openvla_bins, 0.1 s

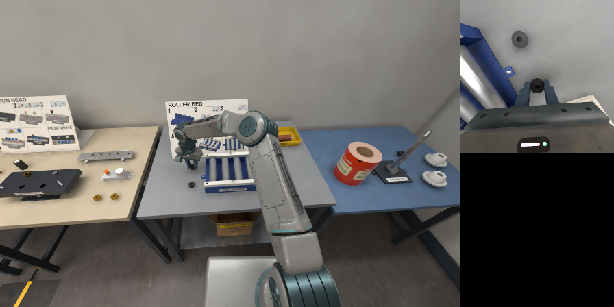R -190 64 901, -1 69 72, -98 -15 14, 27. Base. Camera 726, 0 -70 -71

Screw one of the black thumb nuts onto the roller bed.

129 118 118 128 124 124 1 128 128 128
